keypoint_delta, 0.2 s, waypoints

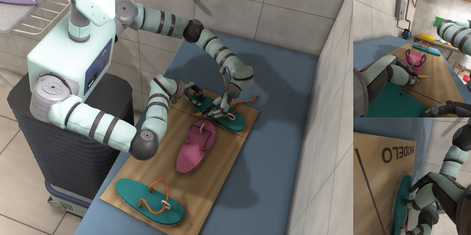R 123 1042 930, 72 64 -28, 36 0 93, 13, tips 12 20 104, 13 55 104, 6 36 61. L 133 1019 844, -85 50 -15, -17 1 99, 0, tips 12 -32 105, 13 -47 106, 6 -37 57. Base. Camera 1874, 2 78 63, 100 -3 0

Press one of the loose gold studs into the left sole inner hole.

R501502501497501495501501503t501500500i500503501m500500499 L481457479554562542546562542t502490496i502512496m500501501 B500501500
